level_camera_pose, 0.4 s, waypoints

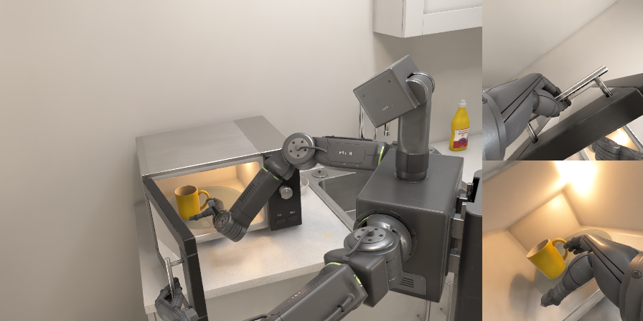R -199 726 1286, -85 26 46, 47 -3 88, 81, tips 13 -15 101, 18 91 103, 3 94 102, -11 95 99, -24 92 82. L -219 695 883, 21 -18 96, 98 0 -22, 0, tips 12 -43 101, 19 -43 106, 4 -41 102, -10 -38 102, -23 -41 91. Camera 794, -4 40 91, 100 9 0
R450681572415526546547497588081t500500500i500500500m500500500r500500500l500500500 L445674471521482596598500478000t500500500i500500500m500500500r500500500l500500500

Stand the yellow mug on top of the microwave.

R452684581420517557558500581081t500499500i500503499m500501501 L445674470521482596598500479001t506474483i497524487m500505498l500501500
